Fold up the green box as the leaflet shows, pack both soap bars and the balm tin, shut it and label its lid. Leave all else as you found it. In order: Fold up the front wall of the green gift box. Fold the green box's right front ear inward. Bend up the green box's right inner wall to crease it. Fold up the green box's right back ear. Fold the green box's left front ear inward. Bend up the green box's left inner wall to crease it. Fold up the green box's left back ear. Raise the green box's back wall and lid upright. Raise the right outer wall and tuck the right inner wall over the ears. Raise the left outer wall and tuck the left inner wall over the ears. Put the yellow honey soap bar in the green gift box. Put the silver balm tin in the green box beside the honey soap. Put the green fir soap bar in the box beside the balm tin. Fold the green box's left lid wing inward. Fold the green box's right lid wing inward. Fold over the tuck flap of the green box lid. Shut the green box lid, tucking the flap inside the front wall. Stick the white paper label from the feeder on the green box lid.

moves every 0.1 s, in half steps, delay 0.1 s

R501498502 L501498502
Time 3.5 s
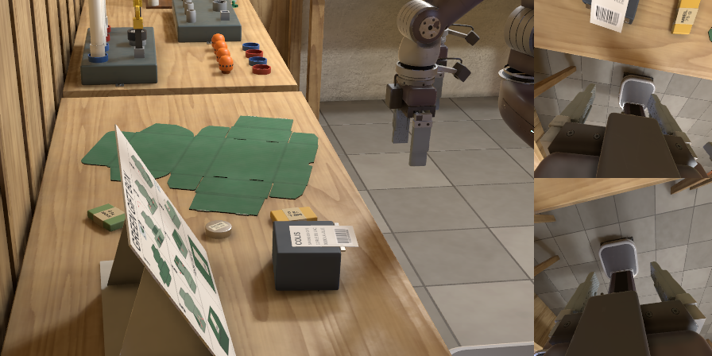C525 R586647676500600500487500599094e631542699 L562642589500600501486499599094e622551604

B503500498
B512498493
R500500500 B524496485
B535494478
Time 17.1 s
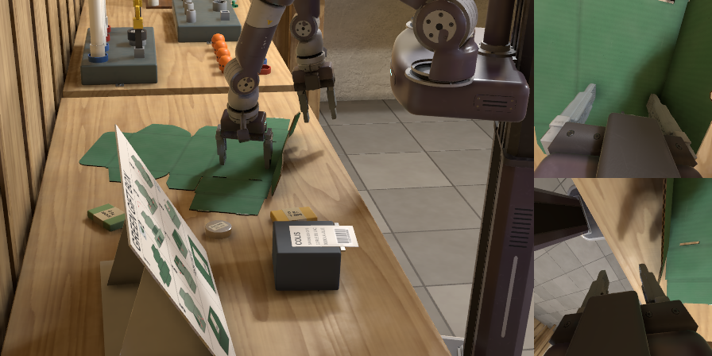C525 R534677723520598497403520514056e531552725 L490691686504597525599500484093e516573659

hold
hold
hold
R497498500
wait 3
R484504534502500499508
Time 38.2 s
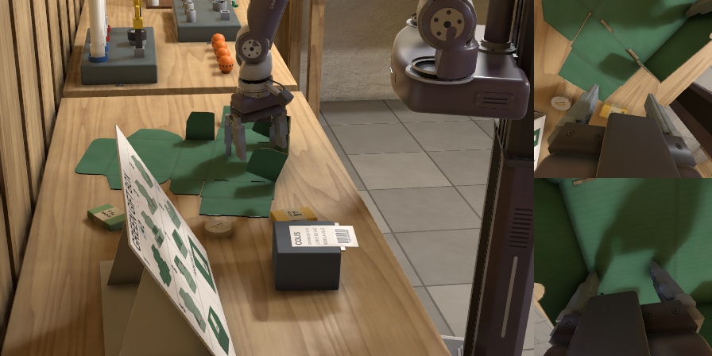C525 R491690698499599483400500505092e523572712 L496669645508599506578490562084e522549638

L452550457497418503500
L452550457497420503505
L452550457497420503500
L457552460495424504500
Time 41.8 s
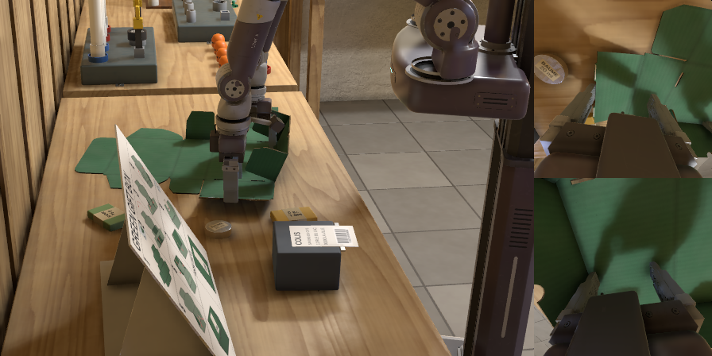C525 R491691699499599485400500506092e522572712 L484683638500600505504495600094e513563633

L499496496
L498522468
L498542468
L499550483503500500500
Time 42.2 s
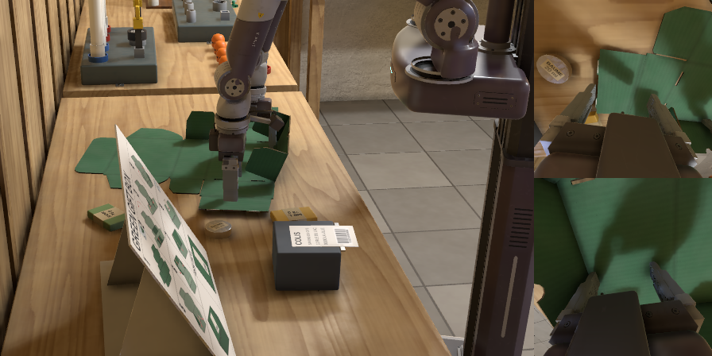C525 R491691699499599485400500506092e522572712 L484684635500600507505493600094e513562632

L499538496
L499522506
L500508513
L501500517
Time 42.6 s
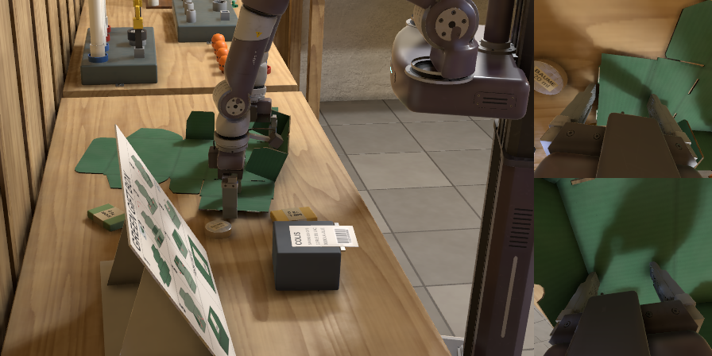C525 R491691699499599485400500506092e522572712 L484692634500600508504492600094e511570630

L500498516
L500494510
L500482513
L500470516
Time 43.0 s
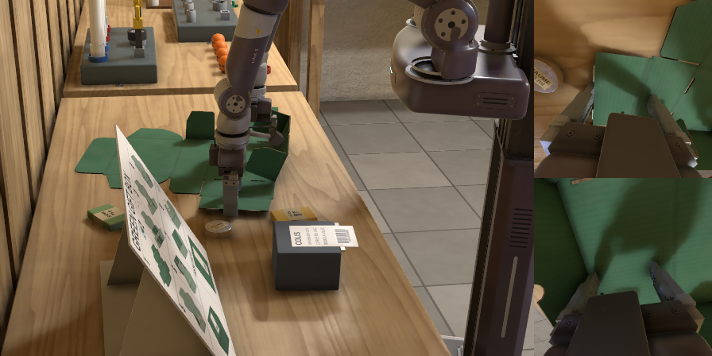C525 R491691699499599485400500506092e522572712 L484691636500600507504493600094e511569632

L501464520
L502464524506502498500
L501464530510502500500
L502464534512500498500
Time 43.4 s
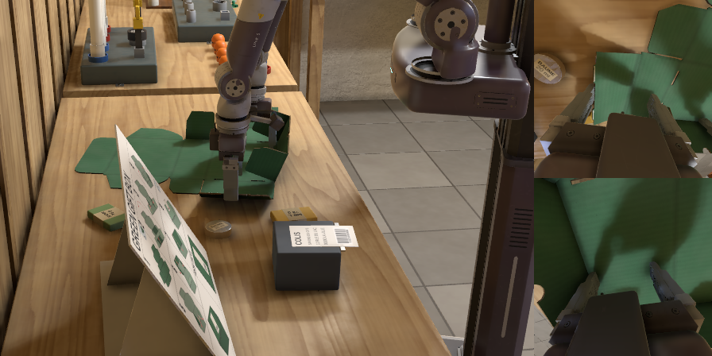C525 R491691699499599485400500506092e522572712 L484683639500600509505491600094e513563633

L503466542512500498500
L502472547512500498500
L502478547510500500500
L501484543507500499500
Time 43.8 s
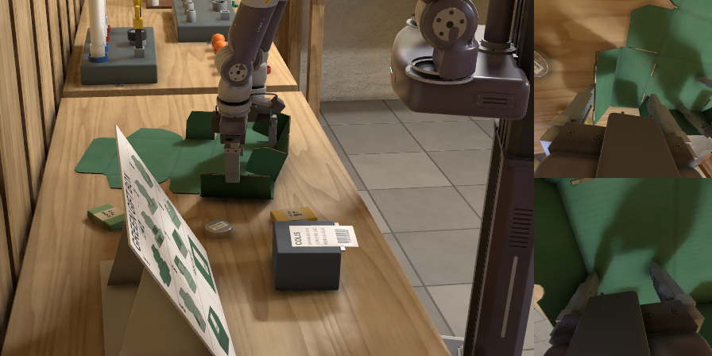C525 R491691699499599485400500506092e522572712 L485675649500599516505484599094e517557636

L500492528
hold
L497504484498500501500
L497512458493500501500
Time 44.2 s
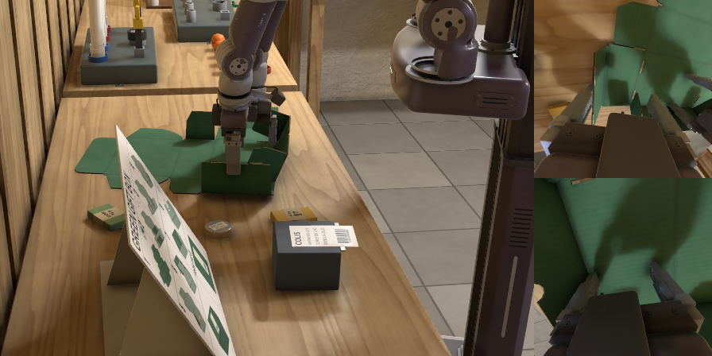C525 R491691699499599485400500506092e522572712 L485674652501599517504483598094e517556638

L496512438492500499500
L490510431492500499500
L465502441490500500500
L436498462490500500500
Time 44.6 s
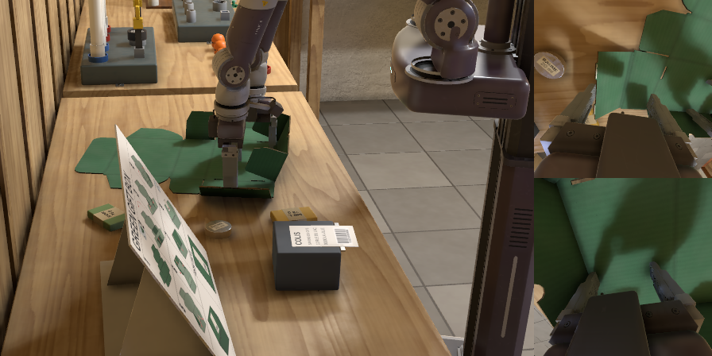C525 R491691699499599485400500506092e522572712 L483677638501599511504489599094e516558632

L412500499493500501500
L401504537
L420512573
L451522592
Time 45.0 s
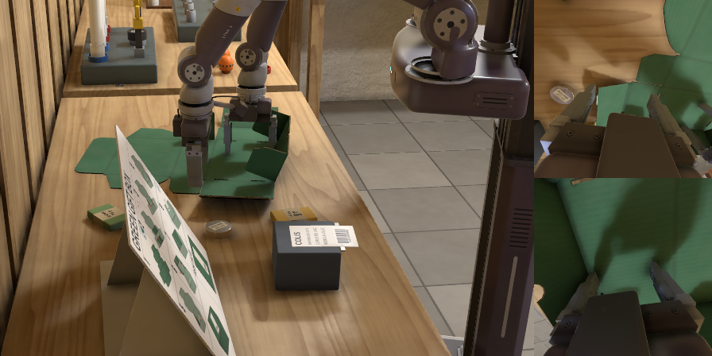C525 R491691699499599485400500506092e522572712 L464677641501600508505492600094e510566633

L479532582
L495540558
L500544531
L500544513
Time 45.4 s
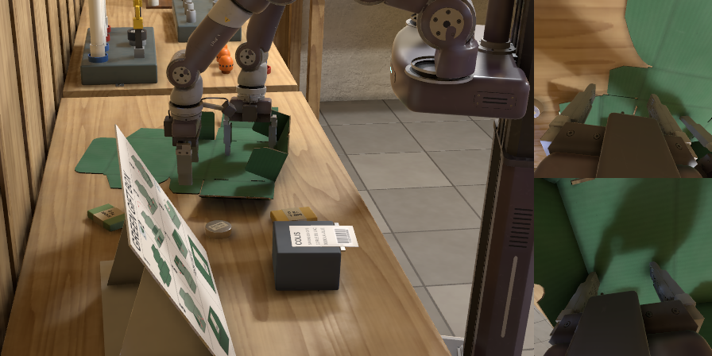C525 R491691699499599485400500506092e522572712 L460685656501600507505493600094e507576643

L499536506
L500526503
L498514501
hold
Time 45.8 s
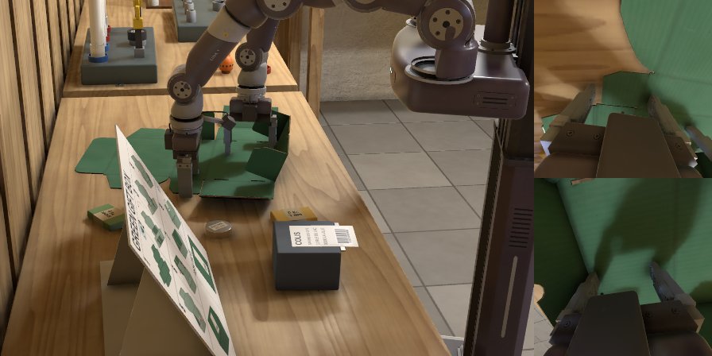C525 R491691699499599485400500506092e522572712 L460692657501600508505492600094e506583644

hold
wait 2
L500500510
L501500520
L501500523
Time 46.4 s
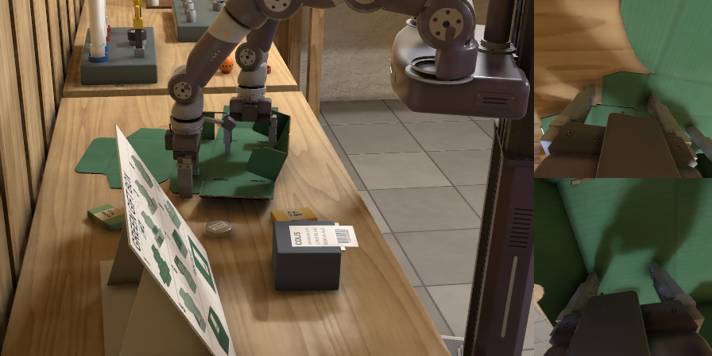C525 R491691699499599485400500506092e522572712 L460692658500600507505493600094e506584644

L501498520
L501496514
L501494514
L503486513
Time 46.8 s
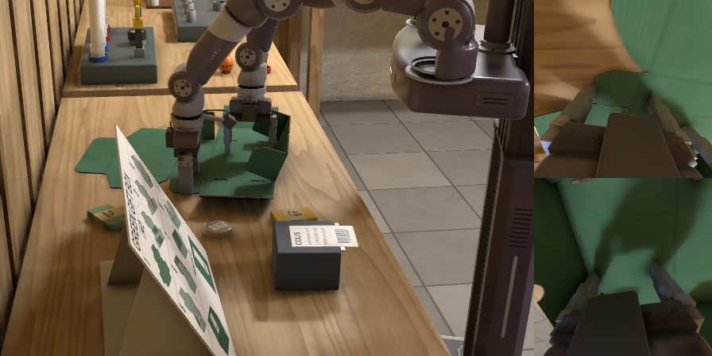C525 R491691699499599485400500506092e522572712 L460692660500600507505493600094e507584646

L503478513
L503472516
L502468519
L503468523503500500500
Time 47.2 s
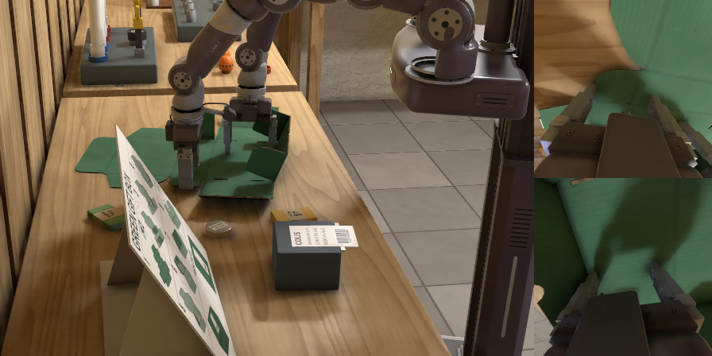C525 R491691699499599485400500506092e522572712 L460687661500600506505494600094e507580647

L504472520
L502492496
L502516470
L498538468
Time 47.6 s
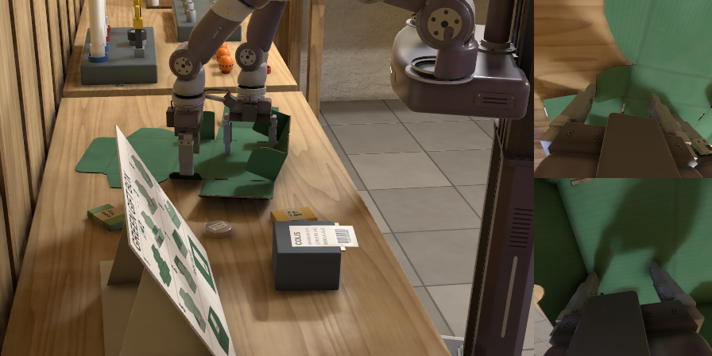C525 R491691699499599485400500506092e523572712 L460683662500600507505494600094e508576646

L499548483
L500538497
L501522504
L499508511
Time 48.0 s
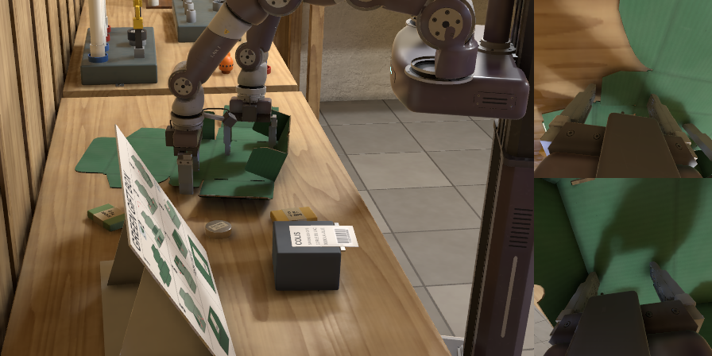C525 R491691699499599485400500506092e522572712 L460691658500600507505493600094e507583645

L500502516
L501496514
L500492510
L499484508
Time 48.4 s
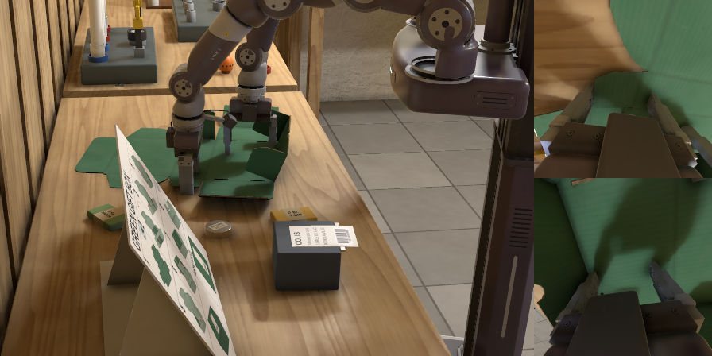C525 R491691699499599485400500506092e522572712 L460691661500600507505493600094e507583646

L500474513502500499496
L501466514504500499500
L501464517508500501489
L502464519513500500500
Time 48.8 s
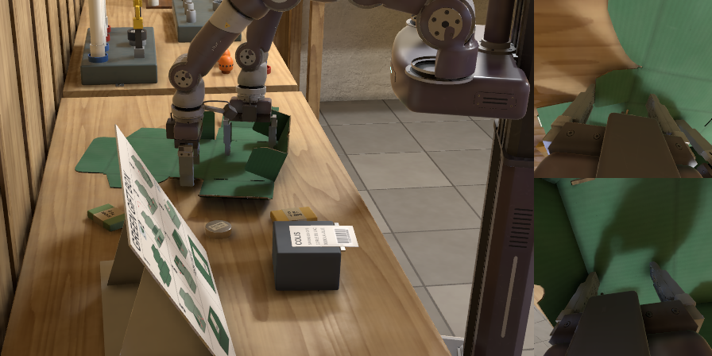C525 R491690699499599485400500506092e522572712 L460685662500600509505491599082e508577647

L503470523514500499489
L501472527514500499500
L500476531514500499488
L501482530514500499500
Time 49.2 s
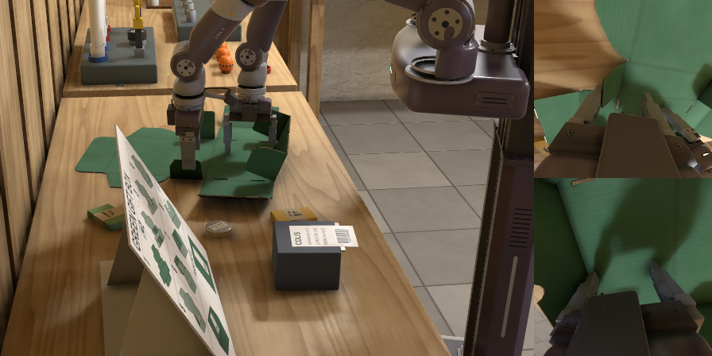C525 R491691699499599485400500506092e522572712 L461678668500598519505481598058e509573646

L501490530514500499488
L501498530514500499500
L502506532514500499488
L501516530514500499500
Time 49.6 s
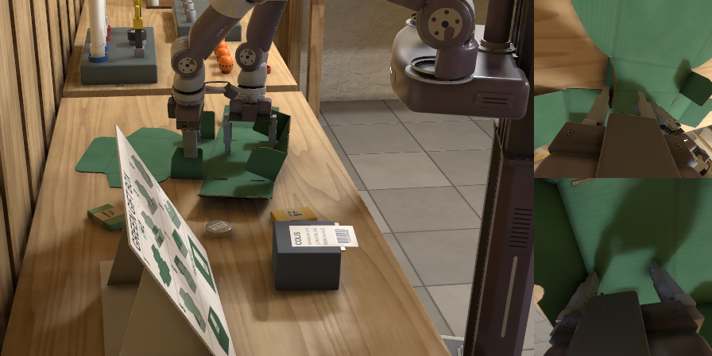C525 R491691699499599485400500506092e522572712 L461677674501596529505471596035e509574647

L501524527514500499496
L500532526516500500500
L502536524513500500500
L502534519510500500500
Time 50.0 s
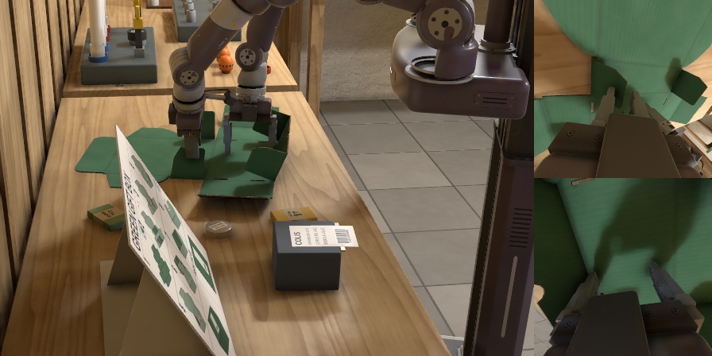C525 R491691699499599485400500506092e522572712 L461682680502593538505462592030e508579647

L503532516507500499500
L500522510
L501510504
hold
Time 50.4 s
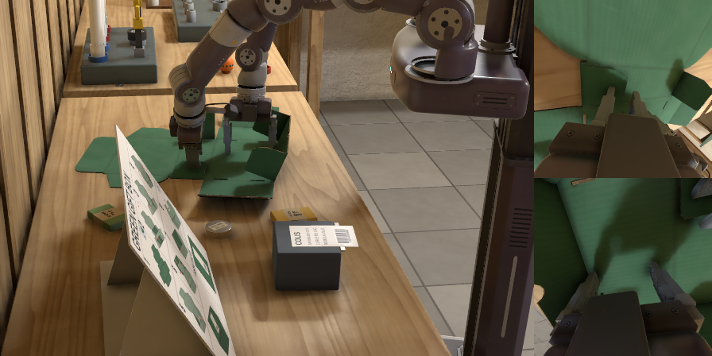C525 R491691699499599485400500506092e522572712 L461688683502591542504458590030e507586647

L500502500500500500504
L499482493496500501500
L499462483488500502511
L497450471480500501500
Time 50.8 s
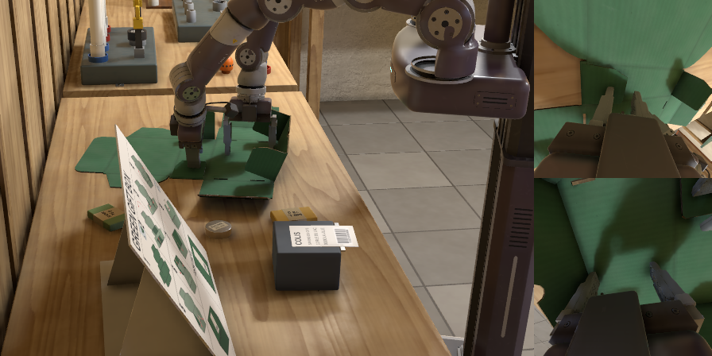C525 R491691699499599485400500506092e522572712 L461685682502592540505460592044e508582647

L497452461474500500510
L497462456473500501500
L497470456471500503510
L497460461473500501500
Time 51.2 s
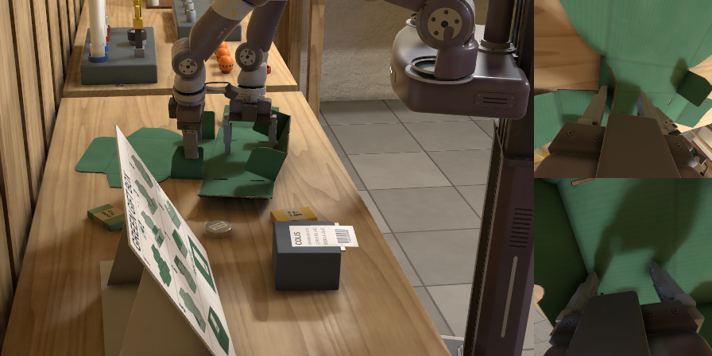C525 R491691699499599485400500506092e522572712 L461676674501597523505477597064e509572648

L497448471476506502506
L498464481484534503500
L497484490490566503506
L495494494494580502500
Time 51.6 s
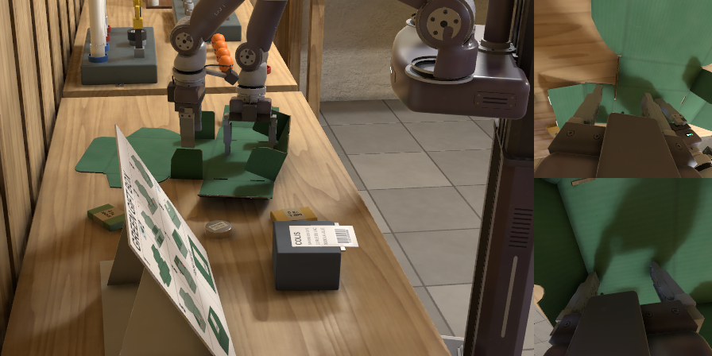C525 R491691699499599485400500506092e522572712 L461669668501600509523491597076e511567649

L496496495495582504506
L498496494495580504500
L497496493495580504506
L495498494497582503500
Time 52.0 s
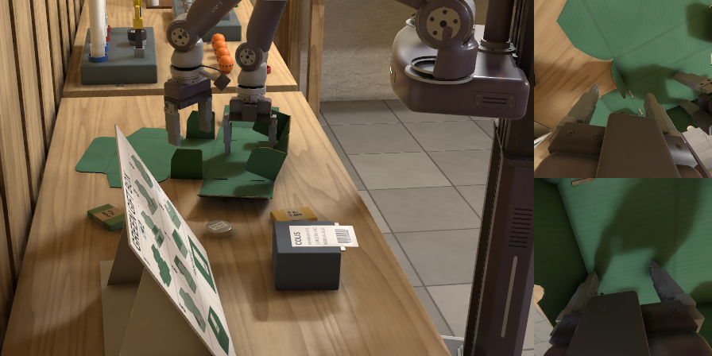C525 R491691699499599485400500506092e522572712 L460668667502600505571495571082e511567650

L495498494497582503506
L496496495498580504500
L498502494498576504500
L500528497497546503500
